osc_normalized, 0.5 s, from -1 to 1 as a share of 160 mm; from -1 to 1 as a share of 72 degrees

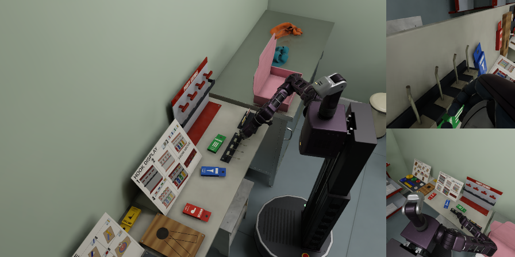R 413 -187 74, 60 -35 -72, 24 94 -26, 3, tips 15 28 91, 15 51 92, 5 37 63, -8 34 55, -17 33 50. Base. Camera 328 1053 1527, 20 -63 -75, -97 -22 -6

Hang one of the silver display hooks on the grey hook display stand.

[0.079, -0.078, -0.262, 0.001, 0.001, -0.007, 0.93, 0.000, 0.000, 0.000, 0.000, 0.000, 0.000, 0.000, 0.000, 0.000, 0.000, 0.000, 0.000, 0.000, 0.000, 0.000, 0.000, 0.000, 0.000]
